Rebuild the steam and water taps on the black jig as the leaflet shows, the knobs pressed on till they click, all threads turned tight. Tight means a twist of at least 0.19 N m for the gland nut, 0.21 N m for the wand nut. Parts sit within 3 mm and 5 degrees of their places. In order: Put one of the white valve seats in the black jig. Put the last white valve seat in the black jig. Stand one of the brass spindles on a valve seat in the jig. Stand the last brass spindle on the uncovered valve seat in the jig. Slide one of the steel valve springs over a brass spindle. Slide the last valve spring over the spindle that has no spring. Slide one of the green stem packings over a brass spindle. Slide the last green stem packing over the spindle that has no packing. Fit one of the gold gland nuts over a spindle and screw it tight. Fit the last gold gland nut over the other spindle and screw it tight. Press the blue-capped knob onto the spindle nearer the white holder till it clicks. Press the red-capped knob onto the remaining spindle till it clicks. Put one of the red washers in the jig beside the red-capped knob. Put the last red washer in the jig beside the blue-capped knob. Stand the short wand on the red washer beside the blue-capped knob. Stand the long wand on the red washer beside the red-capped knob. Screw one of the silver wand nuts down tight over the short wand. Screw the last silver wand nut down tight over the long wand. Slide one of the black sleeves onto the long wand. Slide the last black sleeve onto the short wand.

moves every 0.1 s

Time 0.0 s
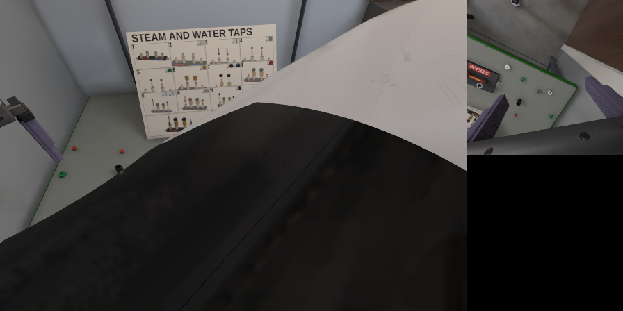C548 R426566293500600500432500426110e414537208 E452549

hold
E510500
E535502
E565503
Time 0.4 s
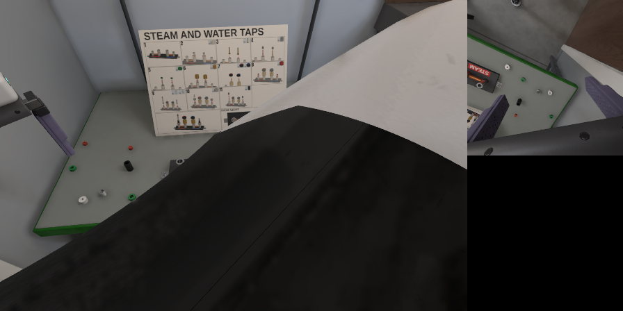C549 R431566298500600500427500432110e413537214 E456549

E586504
E586504
E563503
hold
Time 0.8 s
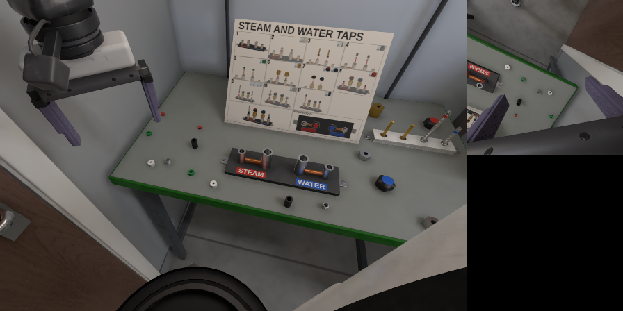C549 R456566317500600500409500459110e412537243 E475550

hold
hold
hold
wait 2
R490499495500494500460
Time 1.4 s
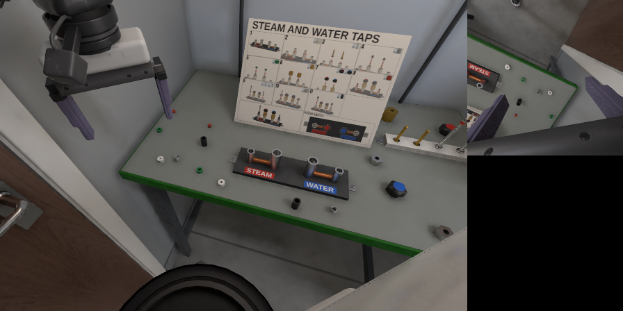C549 R459566318500600500408500462110e413537245 E477550

R478498489500486500460
R466497483500479500460e498508470
R459496480500474500500e499509466
R456496479500472500460e499512467
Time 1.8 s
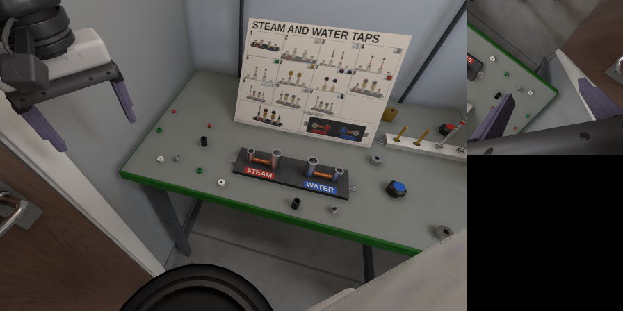C549 R446565312501600500422500437084e412540234 E477550

R458497479500473500460
R466498483500479500461
R476498488500485501500
R487499494500492501500
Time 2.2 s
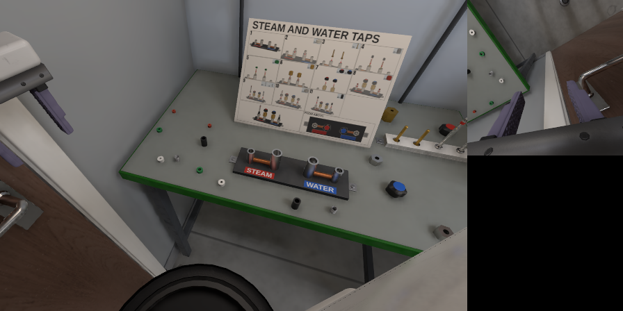C549 R431564304500600500446501416054e413542223 E477550

hold
hold
hold
hold
hold
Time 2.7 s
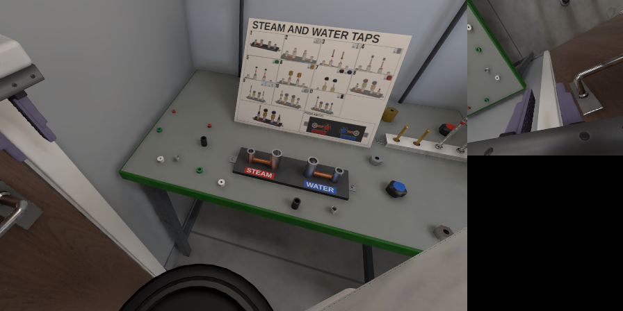C549 R430564304500600500448500415031e414542223 E477550

Re497504504
Re491514509
Re489518512
hold
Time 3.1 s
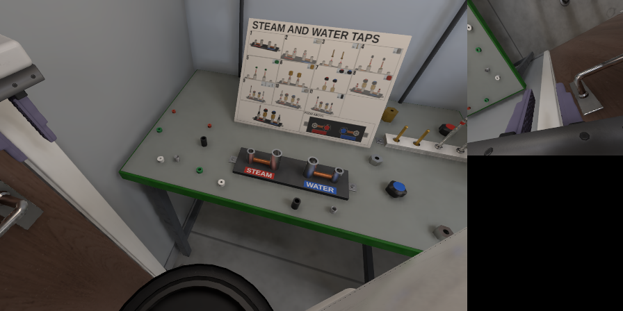C549 R430564304500600500448500415031e411547226 E477550

hold
hold
B500500498
B499500490
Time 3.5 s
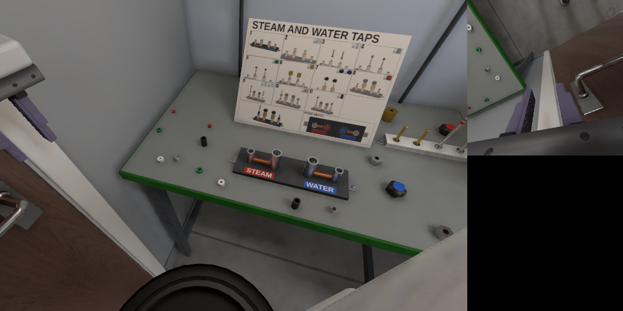C549 R430564304500600500448500415031e410548226 E477550

B498500479
B497500466
B496500455
B495500445
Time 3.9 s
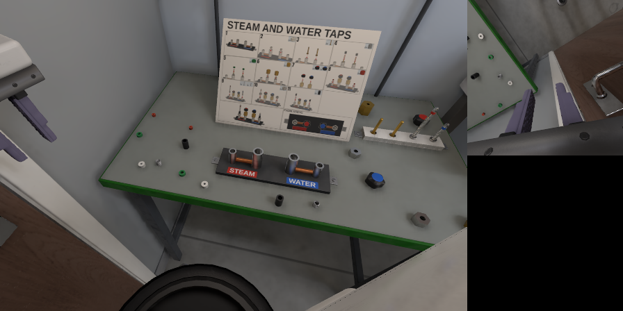C549 R430564304500600500448500415031e410547226 E477550

B495500438
B494500431
B494500427
B493501424
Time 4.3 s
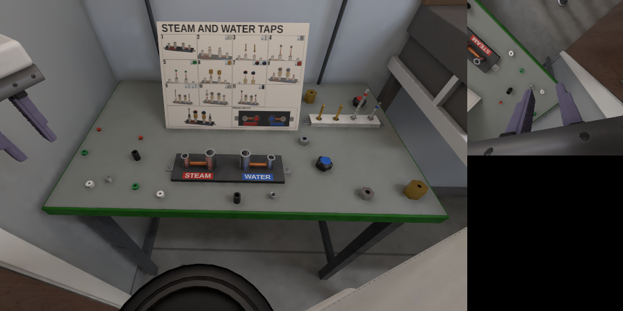C549 R430564304500600500448500415031e410547226 E477550

B493501424
B493500425
B494500429
B495500435
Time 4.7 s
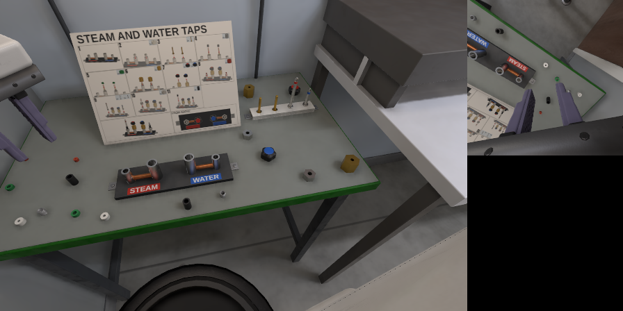C550 R430564304500600500448500415031e410547226 E477550

B495500442
B496500451
B497500461
B498500473
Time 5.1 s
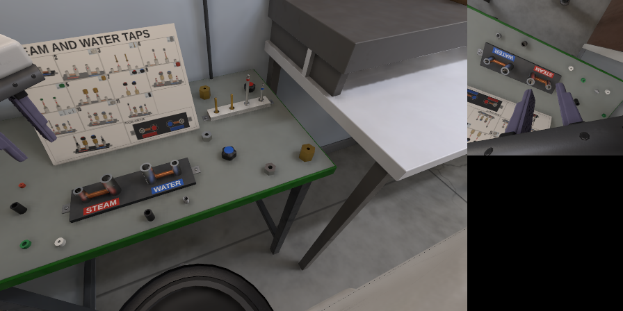C549 R430563304500600500448500415031e410547226 E477550

B498500485
hold
hold
hold
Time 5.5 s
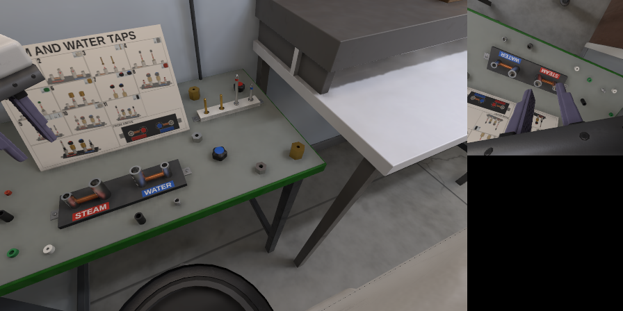C549 R430564304500600500448500415031e410547226 E477550

hold
hold
E502499
E517497
E545494
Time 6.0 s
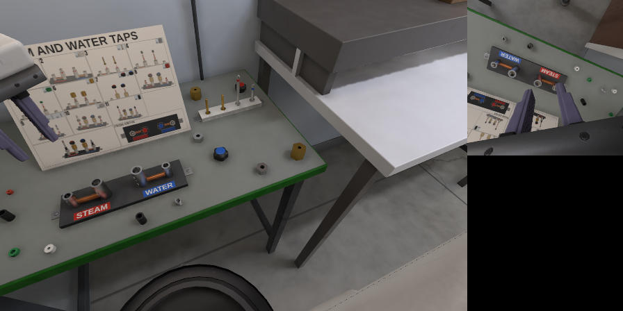C549 R431564305500600500447500415031e410548227 E478550

E577490
E598488
E601487
E583490
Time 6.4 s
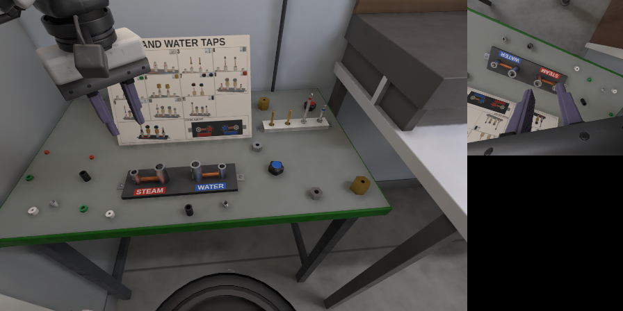C547 R462565323500600500420500440031e415548258 E498547

hold
hold
hold
hold
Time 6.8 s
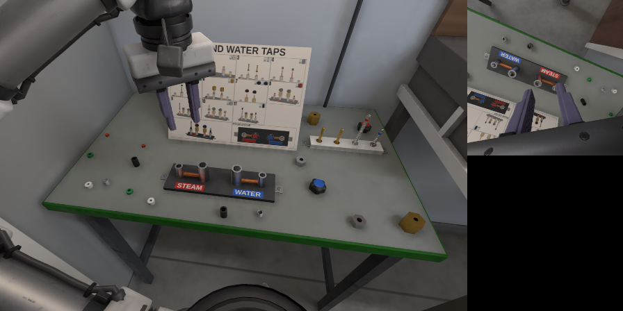C545 R478565328500600500411500454031e421549272 E508546

hold
hold
hold
R494509501500497500500e497498488
R487520501500493500500e496494476
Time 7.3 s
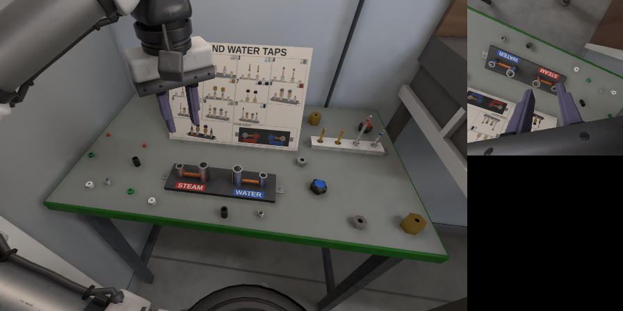C545 R477568329500600500412500452031e421548271 E508546

R480531502500488500500e495491465
R475539503500485500500e494499468
R472543503500484500500e491512475
R471544503500484500500e490520481
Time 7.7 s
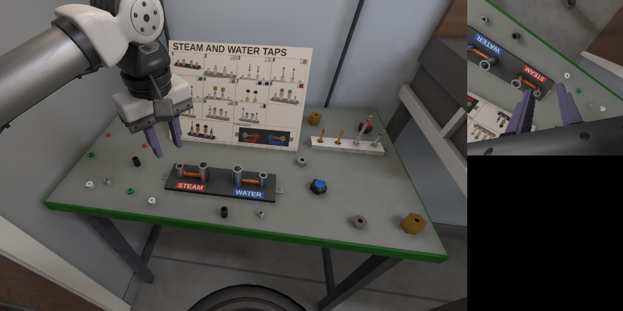C545 R466584330500600500425500434031e418549258 E508546

R471544503501484500500e491521482
R471544503501484500500
R472544503500483500500
R473545503500482500500
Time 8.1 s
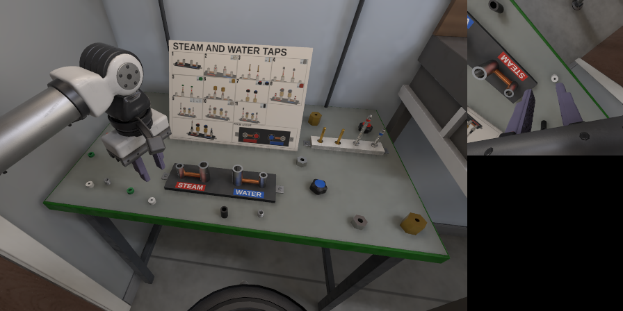C545 R454604331500600500444500417031e414558251 E508546

R476545503500485500500
R480543502500489500500
R487535501
R494525501
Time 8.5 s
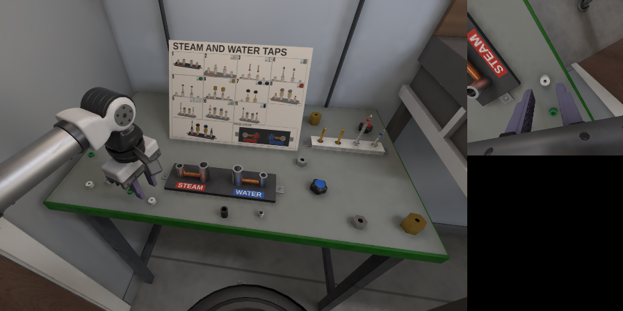C545 R447620332501600500455500411031e412566248 E508546

R499513500
R500504500
hold
hold
R500509500
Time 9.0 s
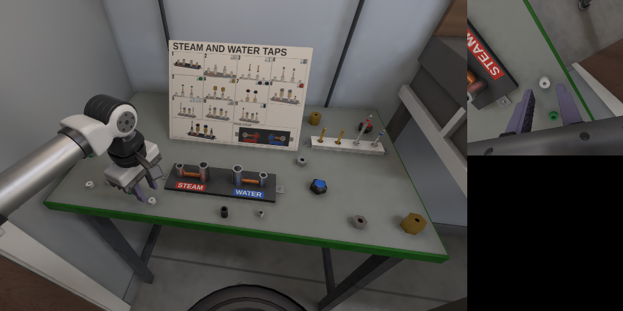C545 R447622332500600500455500411031e412568248 E508546

R500519501
R500522501
R500518501
R501511500
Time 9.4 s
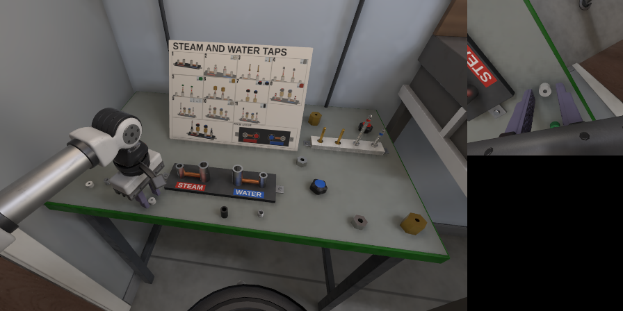C545 R447630332500600500455500411031e412572248 E508546

hold
hold
R500500500500499501479
hold
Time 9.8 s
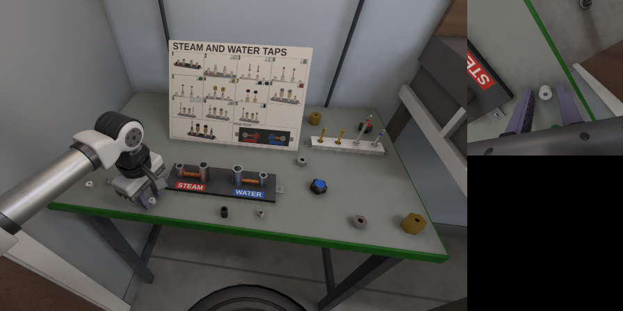C545 R447631332500600500455500411031e412572248 E508546

R500500500500500500500
hold
hold
hold
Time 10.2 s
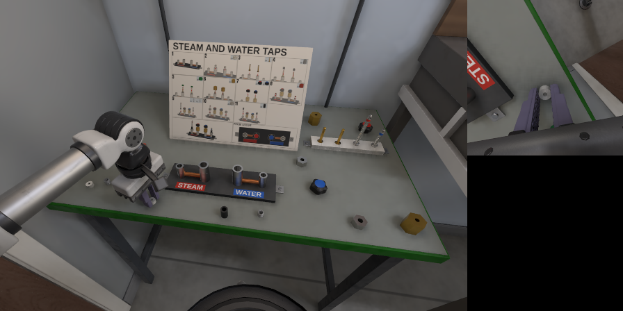C545 R447631332500600500455500411016e412572248 E508546

hold
hold
R501490500
R504479502500500500490
R514471507
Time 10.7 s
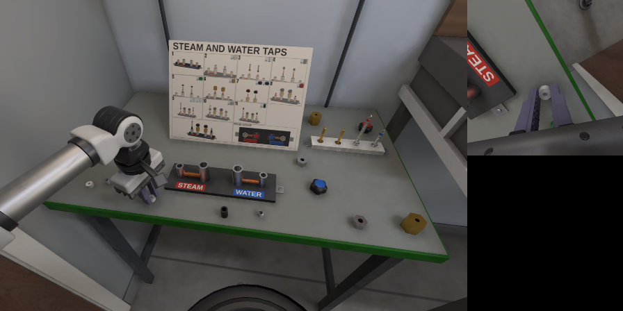C545 R448627333500600500455500411016e412570249 E508546

R525468513500499500500
R533470517
R537474519500498500500
R540477520
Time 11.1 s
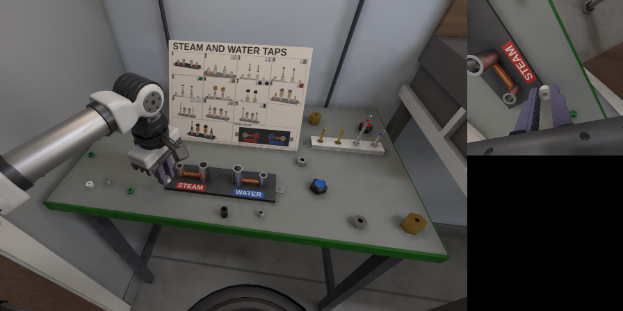C545 R460614339499600500457500410016e414562261 E508546

R541479521500498499500
R540485521
R537493519
R525505512501499500500
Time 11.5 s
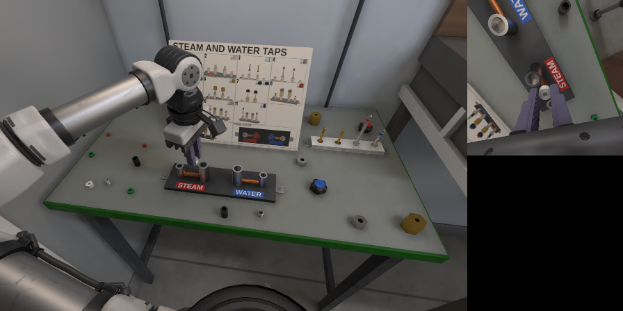C545 R477608348500600500459500409016e420557277 E508546

R511513505
R503511502
hold
hold
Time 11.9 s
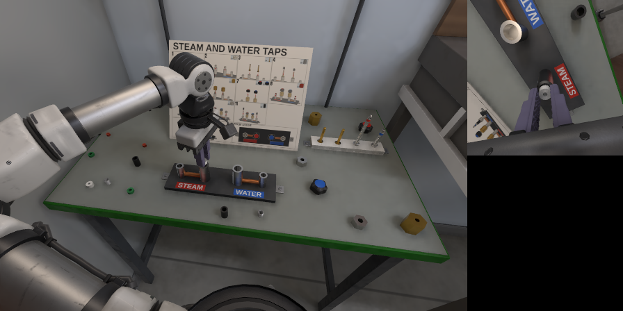C545 R480612349500600501459500409016e421558280 E508546

hold
R499501500
R499503500
R499504500499500501500
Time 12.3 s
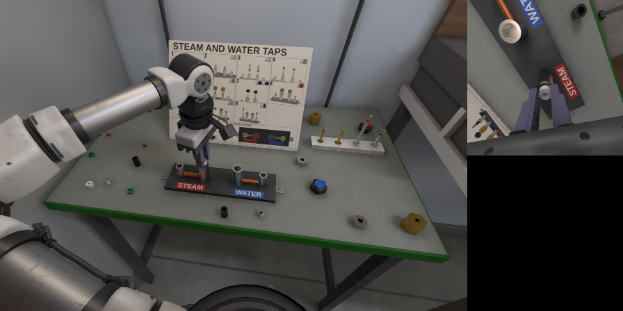C545 R480613349500600500459500409016e421558280 E508546

R500505500
R500505500500500500500
R500505500
R500504500
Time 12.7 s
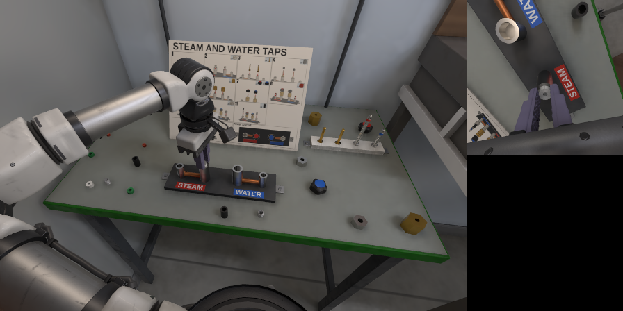C545 R480615349499600500459500409016e421559281 E508546

hold
hold
hold
R500500500500500500510
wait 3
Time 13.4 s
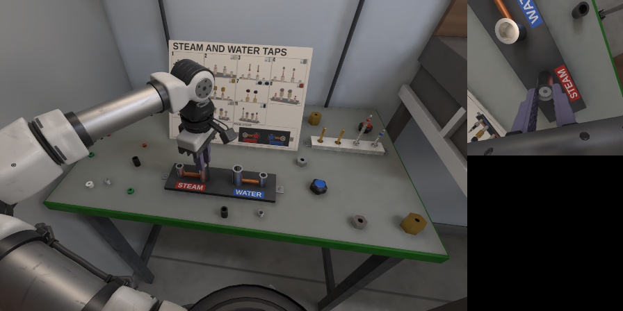C545 R480615349499600500459500409026e421559281 E508546

hold
hold
R498494500
R495484500
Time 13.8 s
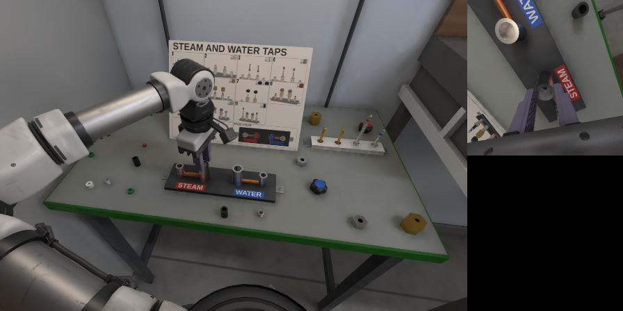C545 R480614349499600500459500409026e421559280 E508546

R484480499500500500505
R467484498
R453492497500501500500
R448500497
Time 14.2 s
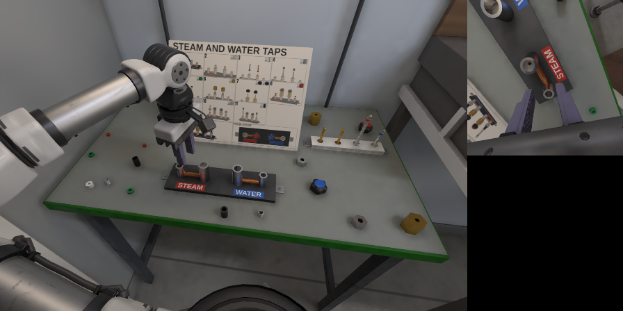C545 R467608349500600500459500409031e418558273 E508546

R447505497500501500500
R447507498
R447507498500501500500
R447508497
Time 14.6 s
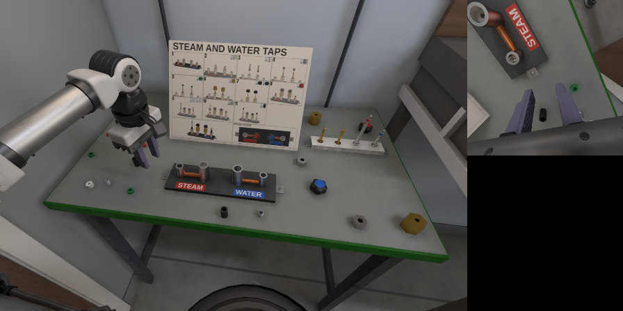C545 R445610348500600500457500410031e415562262 E508546

R447508497
R448507497500501501500
R448507497
R447508497500501500500
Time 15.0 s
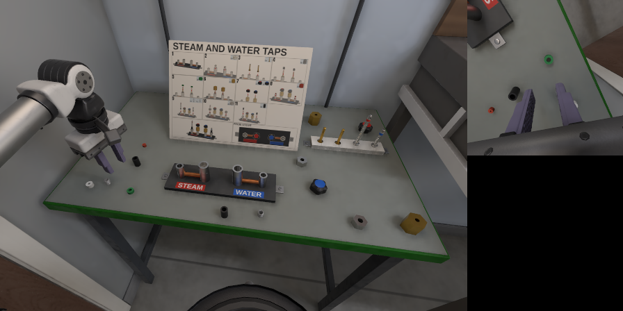C545 R422613346500600500456500410031e413566257 E508546

R449512498
R453516498500501500500
R464519498
R480521499
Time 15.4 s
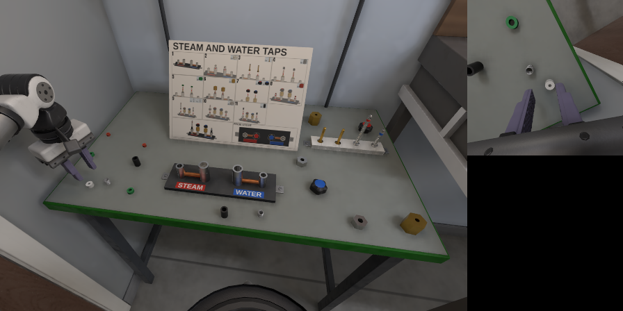C545 R403620346501600500455501411031e412570256 E508546

R492517500
R498508500
hold
hold
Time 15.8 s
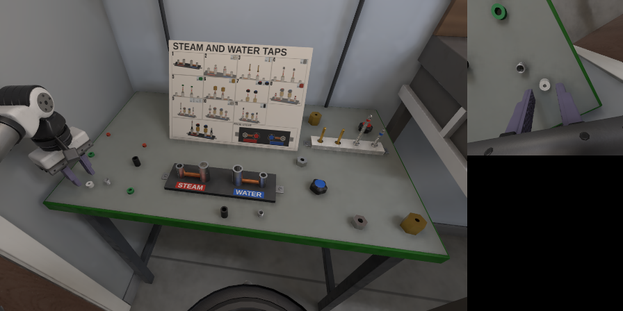C545 R401624346501600500455500411031e412572256 E508546

R500507501
R499515501
R500518501
R500515500
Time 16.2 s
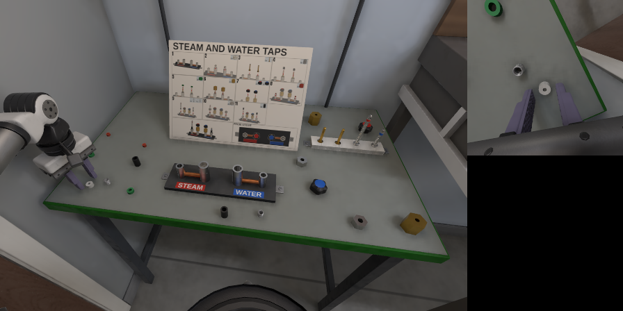C545 R401629346501600500455500411031e412575256 E508546

R500508500
R500503500
hold
R500500500500500500479
hold
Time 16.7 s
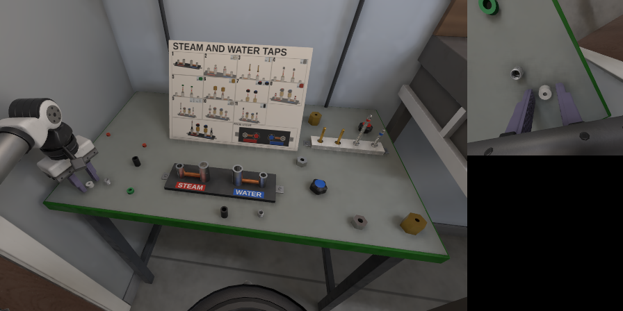C545 R401631346500600500455500411031e412576256 E508546

hold
hold
hold
hold
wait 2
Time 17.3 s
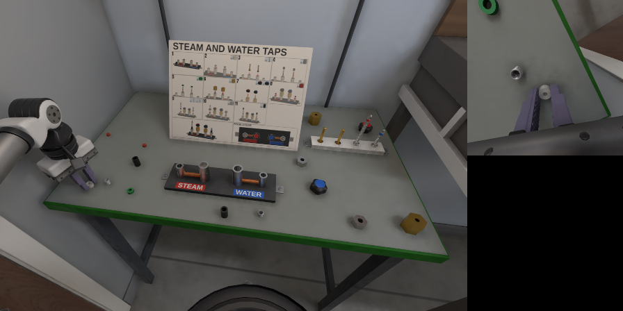C545 R401631346500600500455500411016e412576256 E508546

R503489500
R508478500
R522473500
R537476500
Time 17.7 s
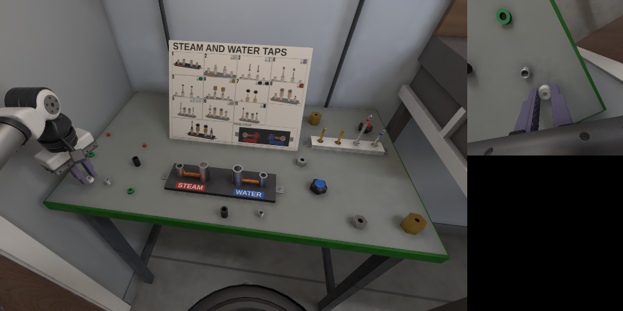C545 R405624346500600500455501411016e412572255 E508546

R547481500499499500500
R551486501
R553489501
R553490500
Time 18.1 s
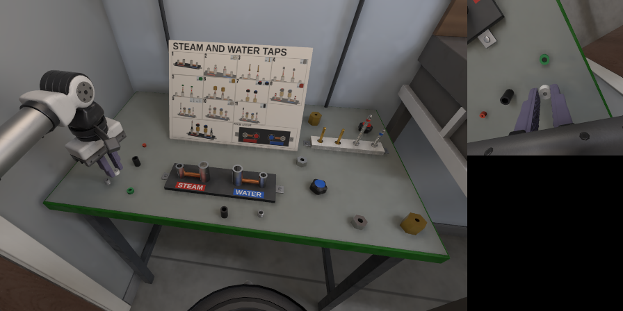C545 R426617346500600500456500410016e413567257 E508546

R553491500500499500500
R553491501
R553490501
R553490500500500499500
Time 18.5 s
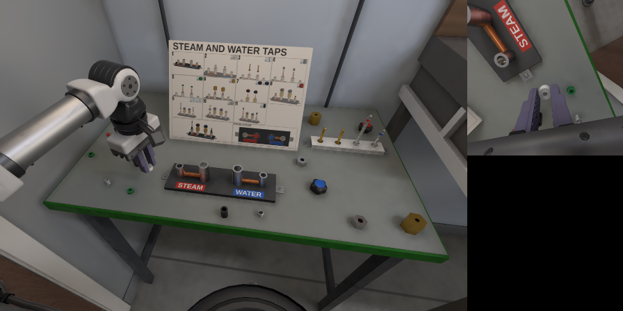C545 R449613346499600500457499410016e414563262 E508546

R553491500500499499500
R553491501
R553491501
R552490501
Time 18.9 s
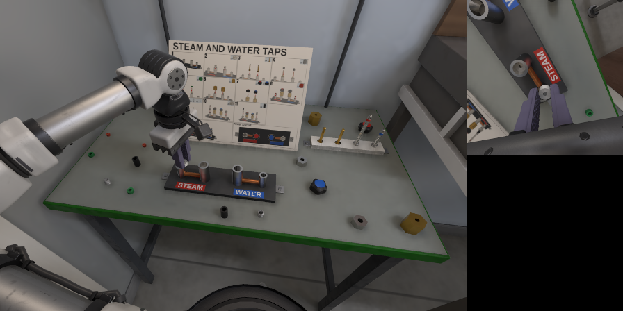C545 R471609346500600500458499409016e418558273 E508546

R552491500500499499500
R552493500
R551498500
R547504501
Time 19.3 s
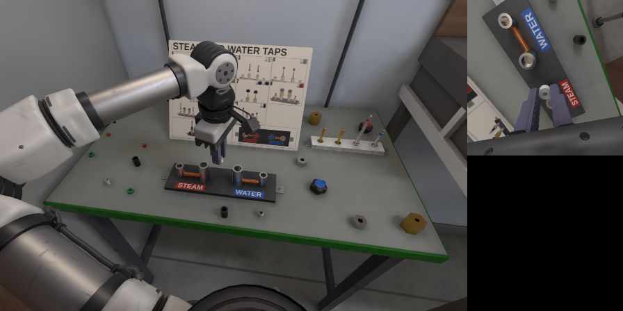C545 R494606346500600500459500409016e425554286 E508546

R531512501
R514517500e506501510
R504512500e501502503
hold
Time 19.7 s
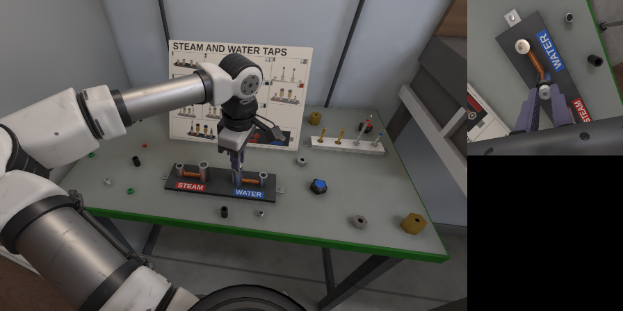C545 R502612346500600499459500409016e429554293 E508546

R500500500
hold
hold
R500502500
R500504500
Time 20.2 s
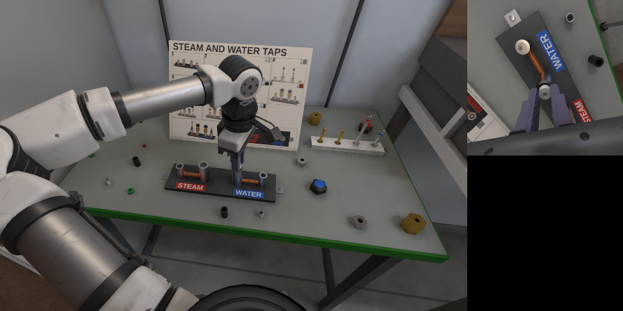C545 R502612346500600500459500409016e428554293 E508546

R500505500
R500505500
R500505500
R500505500
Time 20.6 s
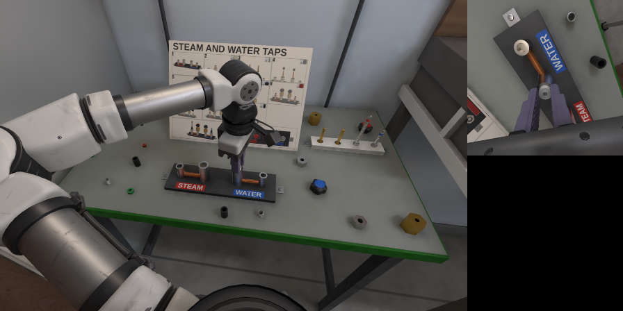C545 R502614346500600500459500409016e428555293 E508546

hold
hold
hold
R500500500500499500510
hold
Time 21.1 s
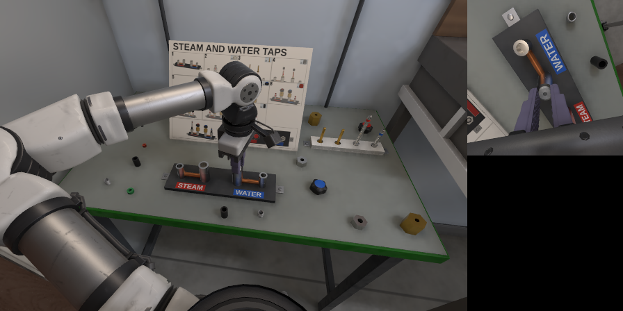C545 R502615346500600500459500409016e428555293 E508546

hold
hold
hold
hold
